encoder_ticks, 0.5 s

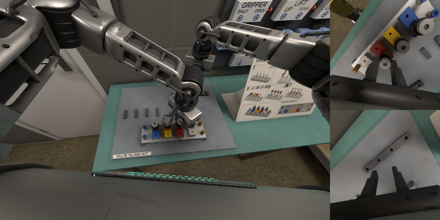R joints 83 22 -89 72 -95 87 68, 530 -106 964, 0 0 -100, -30 -95 0, 34. L joints 98 3 -113 106 -88 66 -129, 315 -44 931, 0 0 -100, 77 63 0, 27. Torso joints 471. Base. Head 4 57. Camera 110 5 1330, 54 4 -84, 7 -100 0
2996,2296,1034,2867,964,3034,2819,34,3159,2081,761,3253,1041,2799,575,27,471,0,0,2048,2091,2699

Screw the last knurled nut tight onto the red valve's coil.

2998,2296,1035,2868,965,3036,2820,34,3172,2079,753,3257,1050,2788,1084,34,469,0,0,2048,2091,2699
